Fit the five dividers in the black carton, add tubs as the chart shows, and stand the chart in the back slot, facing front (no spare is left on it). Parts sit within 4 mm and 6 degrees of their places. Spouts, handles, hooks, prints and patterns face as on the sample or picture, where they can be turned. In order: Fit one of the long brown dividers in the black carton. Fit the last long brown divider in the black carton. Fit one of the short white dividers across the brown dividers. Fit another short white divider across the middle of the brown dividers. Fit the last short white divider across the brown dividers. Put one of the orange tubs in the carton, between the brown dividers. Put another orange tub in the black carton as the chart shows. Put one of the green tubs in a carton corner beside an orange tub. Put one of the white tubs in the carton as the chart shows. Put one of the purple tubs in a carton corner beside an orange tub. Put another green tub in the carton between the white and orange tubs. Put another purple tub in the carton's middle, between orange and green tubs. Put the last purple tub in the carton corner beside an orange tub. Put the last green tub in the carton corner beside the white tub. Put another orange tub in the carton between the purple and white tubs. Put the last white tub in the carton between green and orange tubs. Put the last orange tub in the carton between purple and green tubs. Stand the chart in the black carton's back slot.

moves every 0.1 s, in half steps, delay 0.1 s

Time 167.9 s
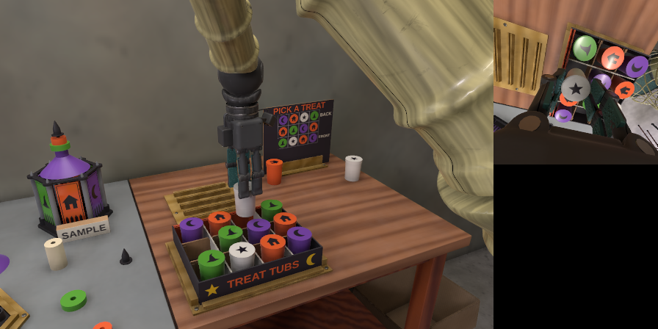C523 R497591433501600500540499408046e486461336

hold
hold
R500498500500502500500
hold
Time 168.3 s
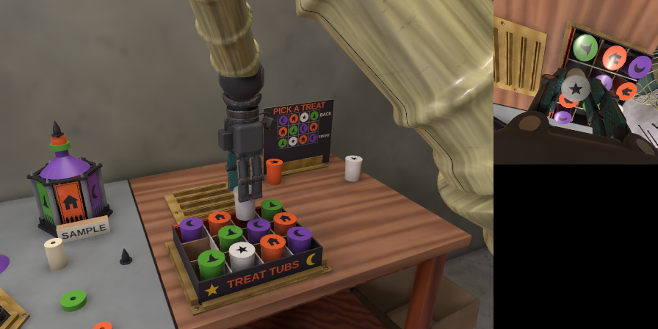C523 R497591433501600500540500408046e486462336

hold
R502518501
R503538502
R501546503
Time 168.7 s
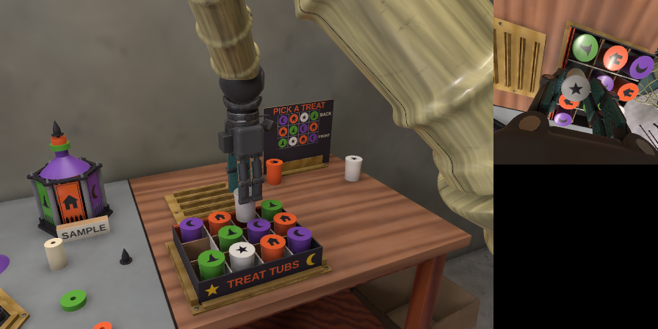C523 R497595433501600500540500408046e486463339

R500544500
R499536497
R501526498
R501518498
